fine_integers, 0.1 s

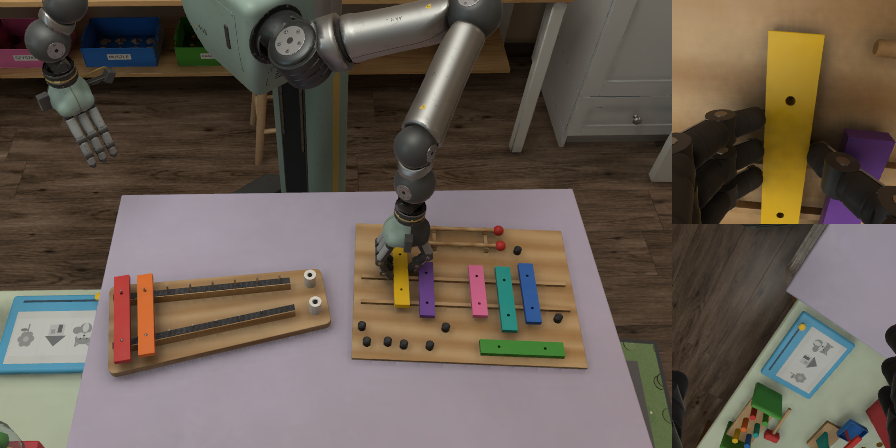R 483 40 204, 0 0 -100, 0 100 0, 126, tips 0 -75 145, 23 74 147, 0 74 147, -23 74 147. L 109 606 33, 9 5 -99, -75 66 -4, 27, tips 0 24 145, 23 -21 147, 0 -21 147, -23 -21 147. Base. Camera 734 1154 1210, -39 -48 -79, -78 63 1
48344,4000,20429,-4,-31393,33,12610,0,-7531,14509,2303,7363,14674,0,7363,14674,-2303,7364,14674,10887,60573,3298,-12550,27691,96,2705,0,2410,14503,2303,-2076,14675,0,-2065,14675,-2303,-2056,14672,0,0,0

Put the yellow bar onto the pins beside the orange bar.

48344,4025,20427,-4,-31396,43,12610,0,-7528,14510,2303,7360,14675,0,7360,14675,-2303,7360,14675,10907,60586,3393,-12550,27691,94,1099,0,1013,14035,2303,-1576,14475,0,-1565,14475,-2303,-1556,14472,1,-4,-3
